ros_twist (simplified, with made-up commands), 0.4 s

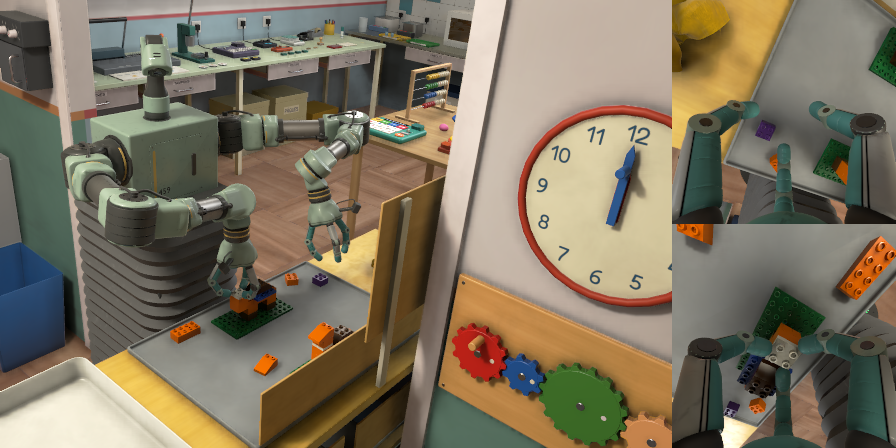R 399 -50 890, 8 -1 -100, -100 1 -8, 34, tips 0 -23 131, 23 12 132, -24 12 132. L 453 237 919, 35 4 -93, 79 -56 27, 65, tips 0 41 146, 35 -20 146, -35 -20 147. Base. Camera 1359 -930 1723, -55 71 -44, 76 64 8

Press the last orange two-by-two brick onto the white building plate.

right_twist: {linear: {x: 0.037, y: -0.113, z: 0.118}, angular: {x: -0.05, y: -0.15, z: -0.01}}
right_gripper: {position: 0.047}
right_thumb: {thumb_x: 0.000, thumb_y: -0.016, thumb_z: 0.003}
right_index: {index_x: 0.007, index_y: 0.004, index_z: 0.001}
right_middle: {middle_x: -0.006, middle_y: 0.004, middle_z: 0.002}
left_twist: {linear: {x: -0.160, y: -0.097, z: -0.123}, angular: {x: -0.08, y: 0.63, z: 0.00}}
left_gripper: {position: 0.065}
left_thumb: {thumb_x: 0.000, thumb_y: 0.000, thumb_z: 0.000}
left_index: {index_x: 0.000, index_y: 0.000, index_z: 0.000}
left_middle: {middle_x: 0.000, middle_y: 0.000, middle_z: 0.000}
cmd_vel: {linear: {x: 0.000, y: 0.000}, angular: {z: 0.000}}
